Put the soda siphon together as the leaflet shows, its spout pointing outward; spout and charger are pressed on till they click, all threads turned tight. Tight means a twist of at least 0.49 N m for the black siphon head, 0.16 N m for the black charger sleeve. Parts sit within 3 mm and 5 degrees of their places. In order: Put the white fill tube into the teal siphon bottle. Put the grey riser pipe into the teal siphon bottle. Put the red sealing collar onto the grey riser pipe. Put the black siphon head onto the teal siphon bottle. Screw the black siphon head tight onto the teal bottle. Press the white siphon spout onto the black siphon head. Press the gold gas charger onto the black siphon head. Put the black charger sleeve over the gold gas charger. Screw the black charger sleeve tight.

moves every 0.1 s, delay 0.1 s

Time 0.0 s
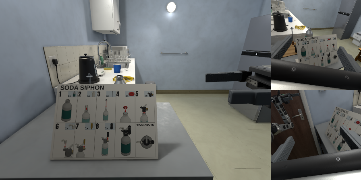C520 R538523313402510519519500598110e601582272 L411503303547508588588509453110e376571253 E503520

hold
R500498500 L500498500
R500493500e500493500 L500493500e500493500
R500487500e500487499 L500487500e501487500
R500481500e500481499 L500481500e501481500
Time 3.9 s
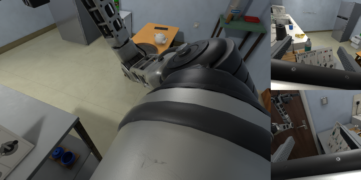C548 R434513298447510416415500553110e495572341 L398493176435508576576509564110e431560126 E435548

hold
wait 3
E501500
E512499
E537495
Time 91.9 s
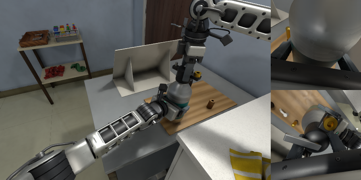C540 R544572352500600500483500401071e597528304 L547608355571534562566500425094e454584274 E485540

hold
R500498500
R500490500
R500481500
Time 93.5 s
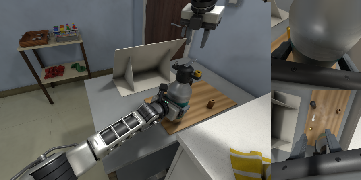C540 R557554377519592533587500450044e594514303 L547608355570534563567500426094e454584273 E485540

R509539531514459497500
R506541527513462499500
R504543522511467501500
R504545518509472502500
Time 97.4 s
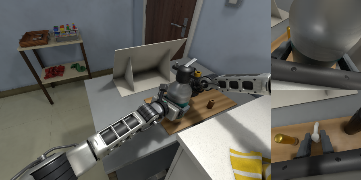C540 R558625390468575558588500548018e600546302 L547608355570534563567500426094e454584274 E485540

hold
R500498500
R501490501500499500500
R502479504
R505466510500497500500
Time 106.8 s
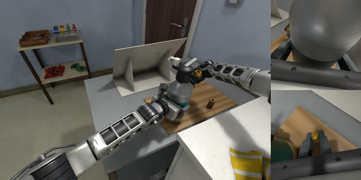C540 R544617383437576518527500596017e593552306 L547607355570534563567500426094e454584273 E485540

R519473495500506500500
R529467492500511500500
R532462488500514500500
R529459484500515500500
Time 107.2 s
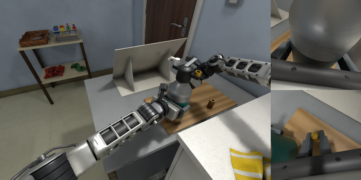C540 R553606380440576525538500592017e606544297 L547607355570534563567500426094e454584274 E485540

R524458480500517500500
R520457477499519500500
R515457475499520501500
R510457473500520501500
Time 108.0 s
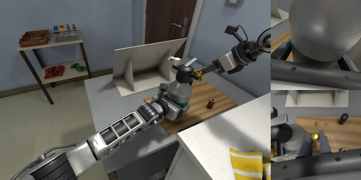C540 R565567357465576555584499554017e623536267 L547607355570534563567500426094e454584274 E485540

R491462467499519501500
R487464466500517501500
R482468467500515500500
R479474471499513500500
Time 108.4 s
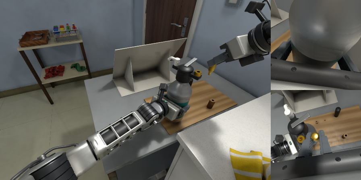C540 R561553344478575563594500533017e624535266 L547607355570534563567500426094e454584274 E485540

R480487481499509500500
R483499491499505500500
R490503497
R496501499
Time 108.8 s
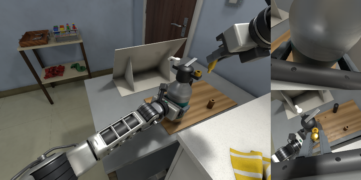C540 R553548337486575564598500521017e621533273 L547607355570534563567500426094e454585273 E485540

hold
hold
R498502509
R496503518
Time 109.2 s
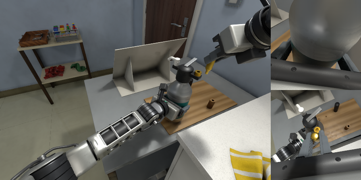C540 R553548337486576564598500521017e621533274 L547607355570534563567500426094e454585274 E485540

R495505520
R496505517e495497509
R498506510500500500500e497497505
R499507504e500500500
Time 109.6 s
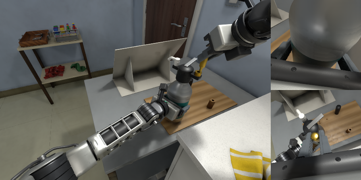C540 R551550345486576564598500521017e619532278 L547608355570534563567500426094e454584273 E485540

R500509500e501502498
R500507500e501501498
hold
R500504500
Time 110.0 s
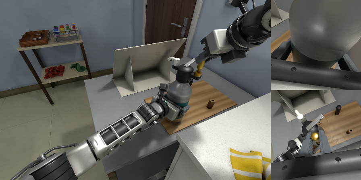C540 R551553345486576564598500521017e619533278 L547608355570534563567500426094e454584274 E485540

hold
hold
R499505500
R499508501
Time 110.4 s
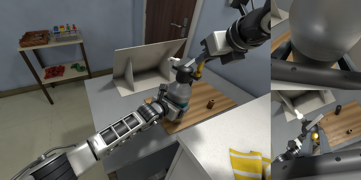C540 R551553345486576564598500521017e619533277 L547608355570534563567500426094e454584274 E485540

R499510501
R499510501
R499507501
hold
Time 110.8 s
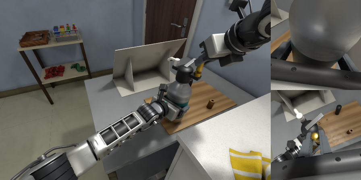C540 R551555346486575565598500521017e620533277 L547608355570534563567500426094e454584274 E485540

hold
R499503500
R500499500
R500498500
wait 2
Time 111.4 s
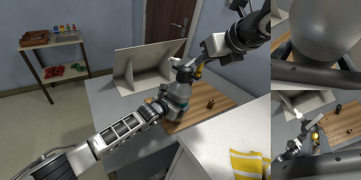C540 R551555345486576563598500521017e619533277 L547608355570534563567500426094e454585273 E485540

R499498499500500500520
hold
hold
hold
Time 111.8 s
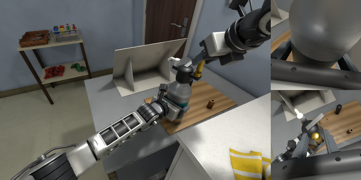C540 R551554345486576564598500521037e619533277 L547608355570534563567500426094e454584274 E485540

R501495500
R501486500
R503479506
R507476516500501500500
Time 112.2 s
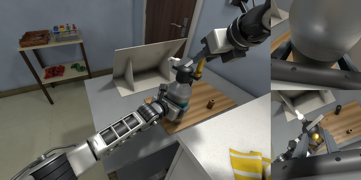C540 R551550346486576563598500521037e619532279 L547608355570534563567500426094e454584274 E485540

R512484527500502500500
R517500538500502500500
R521515543501502500500
R521524543501503500500
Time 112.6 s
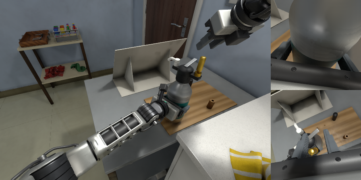C540 R557546359488576564598500519037e617532283 L547608355570534563567500426094e454585273 E485540

R519529540501503500522
R518532538501503500500
R518535536501504500500e495504508
R516538534501504500500e493503509
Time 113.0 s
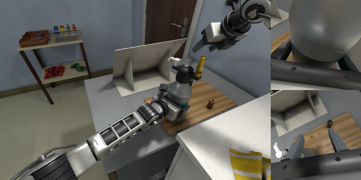C540 R565559376490576565599500514059e614534286 L547608355570534563567500426094e454584273 E485540

R515540532501503500500
R514542530501503500500
R513544527501503500500
R512546524501503500500
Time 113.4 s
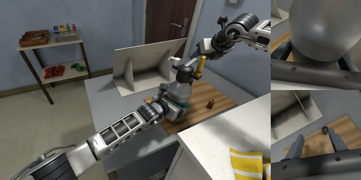C540 R572576390494575565600500509059e611537292 L547608355570534563567500426094e454585273 E485540

R510547521501503500500
R508546517501503500500
R506539512
R504529508501501500500
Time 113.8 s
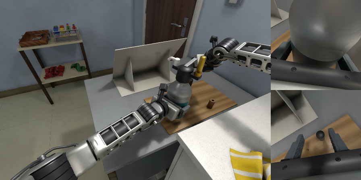C540 R576597399496575566600500505059e606543297 L547608355570534563567500426094e454585273 E485540

R502517504
R500507501
hold
hold
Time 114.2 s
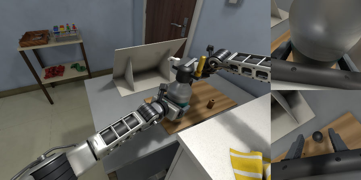C540 R577602400497574567600500505059e605544298 L547608355570534563567500426094e454584274 E485540

R500507504
R499515508
R499523507
R499526504
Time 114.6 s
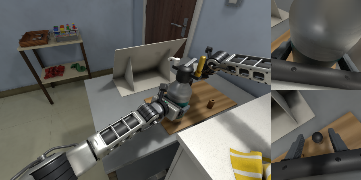C540 R577606402497574567600500505059e602547300 L547608355570534563567500426094e454585273 E485540

R500526501e493507504
R500524500e494506503
R500518500
R500513500
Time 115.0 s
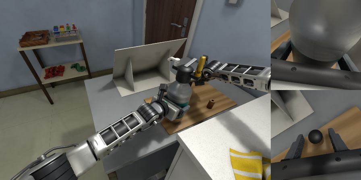C540 R577617402497574567600500505059e599550302 L547608355570534563567500426094e454585274 E485540

R500507500
hold
hold
R500499500500500500460
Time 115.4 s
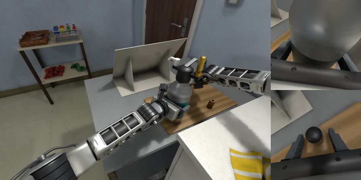C540 R577619403497574567600500505059e599551302 L547608355570534563567500426094e454585274 E485540

R500499500500500500460
R500500500500500500460
R500500500500500500470
R500499500
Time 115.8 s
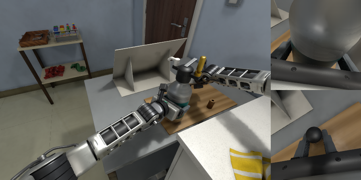C540 R577619403497574567600500505030e599551302 L547608355570534563567500426094e454585274 E485540

R500490499
R500478499
R500465497
R500455494500499500500
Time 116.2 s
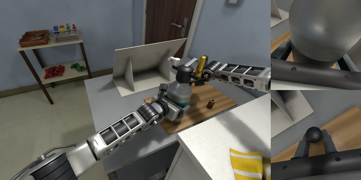C540 R577608401497574567600500505030e602547300 L547608355570534563567500426094e454584273 E485540

R499449490500498500500
R496449486500498500500
R493450483500498500500
R491451480499498500500
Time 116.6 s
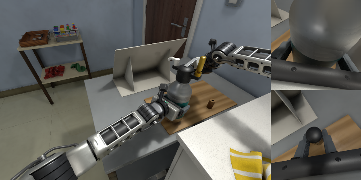C540 R575589396495574567600500508030e608540294 L547608355570534563567500426094e454584274 E485540

R490452478499498500500e511485488
R488453476500497500500e510486488
R487454474500497500500e508489488
R485456473499497500500e506490490
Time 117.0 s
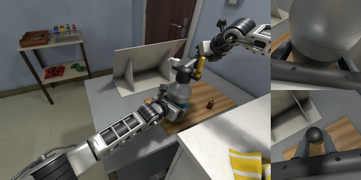C540 R570569386493574567599500511030e613535289 L547608355570534563567500426094e454585274 E485540

R484458471499498500500
R483459469500498500500
R481460468500497500500
R480462466
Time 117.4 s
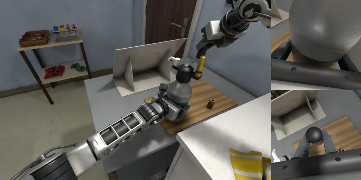C540 R562548371490574567599499515030e615531286 L547608355570534563567500426094e454584274 E485540

R478465464499498501500
R477468463499497501500
R475473461
R473479459500498500500
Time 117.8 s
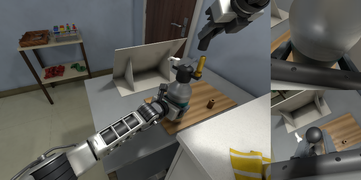C540 R553536356488574566598500518030e614528286 L547608355570534563567500426094e454584274 E485540

R472489459500498500500
R473498462499498500500
R479505471
R485509482
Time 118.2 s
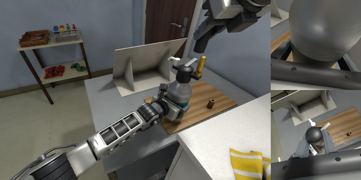C540 R542534340487574566598500520030e613525288 L547608355570534563567500426094e454584274 E485540

R492506492
R497502497
hold
R500500500
R501500501
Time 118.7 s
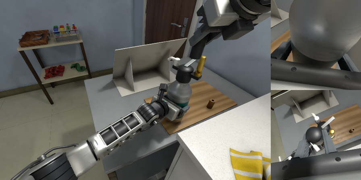C540 R541536338487575565598500520030e612525288 L547608355570534563567500426094e454585273 E485540

R506501505
R512502508
R516502510
R517502511
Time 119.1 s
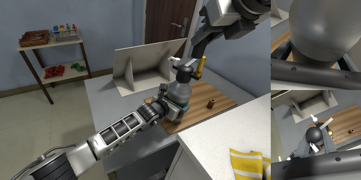C540 R544536341486575565598500520030e614527285 L547608355570534563567500426094e454585273 E485540

R516503511501500500500
R514505509
R508509505
R503513502
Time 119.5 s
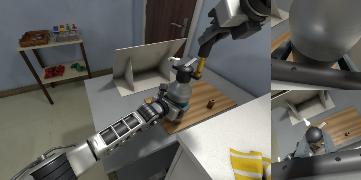C540 R551538345486574566598500521030e617530281 L547608355570534563567500426094e454585273 E485540

R500519500
R500524499
R500523500
R500520500
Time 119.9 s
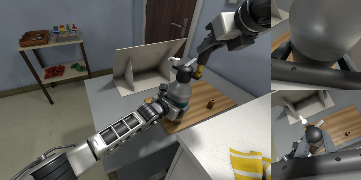C540 R551548345486574566598500520030e619532278 L547608355570534563567500426094e454585273 E485540

R500514500
R500510499
R500508500
R500507500
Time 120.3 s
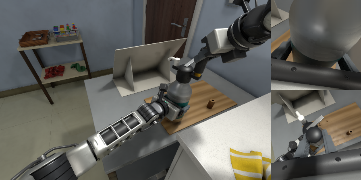C540 R551553345486574566598500520030e620533277 L547608355570534563567500426094e454584274 E485540

hold
hold
hold
hold
R499501500500499500518
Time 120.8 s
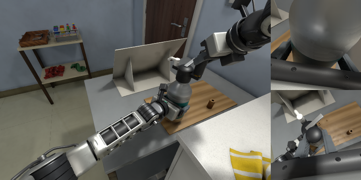C540 R551554345486574566598500520030e620533277 L547608355570534563567500426094e454585274 E485540

hold
hold
R500499500
R500499500498500499500
R500500501490498497500
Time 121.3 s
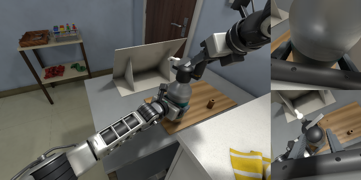C540 R551554345486574565598500521048e619533277 L547608355570534563567500426094e454584274 E485540

R500501501481496496500e488490521
R499501500477491494500
R499501498477486492500
R500502497477480491500
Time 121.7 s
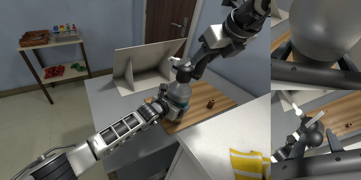C540 R551554345487590541595499531048e614529287 L547607355570534563567500426094e454584274 E485540

R500502496478475489500
R501502496479470487500
R501502497482465485500
R501502498490458490500
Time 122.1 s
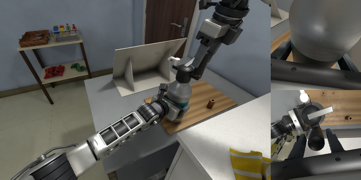C540 R551555344495600506575500566048e604526298 L547607355570534563567500426094e454585273 E485540

R501501499497451496500e495499505
R501500500500448499500
R500500501501448500500
R500500500501448500500
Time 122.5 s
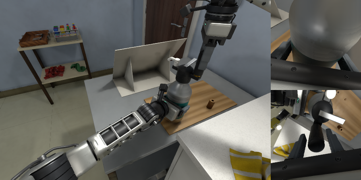C540 R551556344500600500513500599048e602526300 L547608355570534563567500426094e454585274 E485540

R500500500500447500500e500497499
R500500500500447500500e501492497
R500500500500448500500
R500500499500448500500
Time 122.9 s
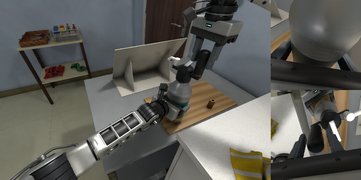C540 R551555344500600500439500579048e603524299 L547607355570534563567500426094e454584274 E485540

R500500500500448500500
R500500500500447500500
R500500500500447500500e500499500
R500500500500448499500
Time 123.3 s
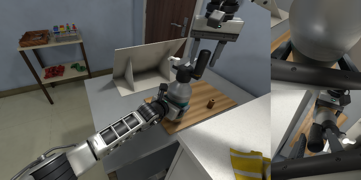C540 R551555343500600500401500513048e603525299 L547607355570534563567500426094e454584273 E485540

R500499500500450499500
R500500500500458500500
R500500500500468500500
R500500500500482500500
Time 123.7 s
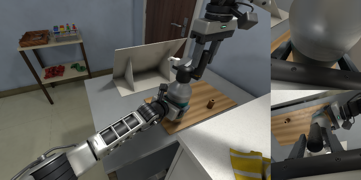C540 R551555343500600500417500444048e603526300 L547608355570534563567500426094e454585273 E485540

R500500500500494500460
R500500500500500500460
R500500500500501500461
hold
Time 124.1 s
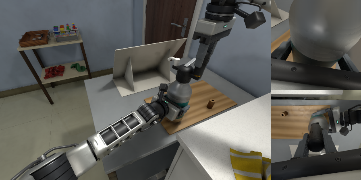C540 R551555344500600500420500440031e603526300 L547608355570534563567500426094e454584274 E485540

hold
hold
R500501500500523500500
R500502500500547500500
R500502500500557500500e501496498
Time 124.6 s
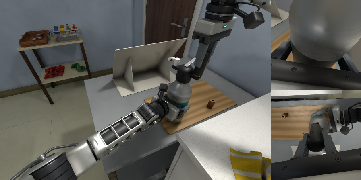C540 R551555344500600500408500460030e603526300 L547608355570534563567500426094e454584274 E485540

R500502500500557500500
R499502500500557500500
R499502500500557500500
R500502500500557500500
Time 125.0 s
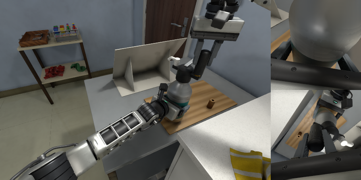C540 R551555344500600500410500543030e603525300 L547607355570534563567500426094e454584274 E485540

R500502500500557501500
R500502500500557501500e502498498
R499502500500557500500
R499502500500557500500
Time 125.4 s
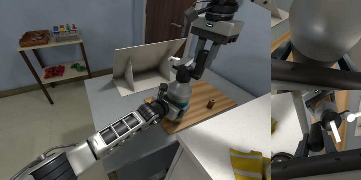C540 R552555344500600500472500596030e603525299 L547608355570534563567500426094e454584274 E485540

R499502500500557501500
R500502500500558501500e501496498
R499502500500558500500
R499502500500557500500
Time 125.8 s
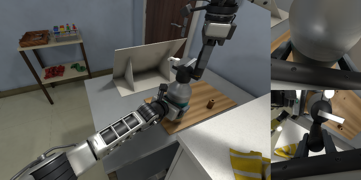C540 R552555344500600500554500584030e603523299 L547608355570534563567500426094e454584274 E485540

R499502500500557501500
R500502500500557501500
R499502500500557500500
R499502501500557500500e501496498
